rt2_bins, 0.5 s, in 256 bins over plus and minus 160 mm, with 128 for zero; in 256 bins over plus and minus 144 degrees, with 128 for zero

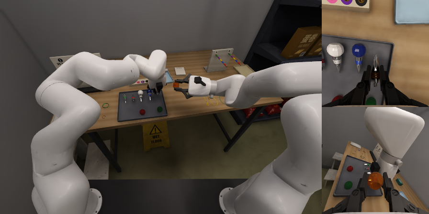R 532 -99 184, 18 98 -4, 84 -13 53, 33. L 630 22 68, 24 6 -97, 27 -96 1, 19. Camera -24 0 644, 66 0 -75, -1 -100 0

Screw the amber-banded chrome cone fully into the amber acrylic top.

0 133 157 127 128 128 128 188 94 138 188 120 122 160 255
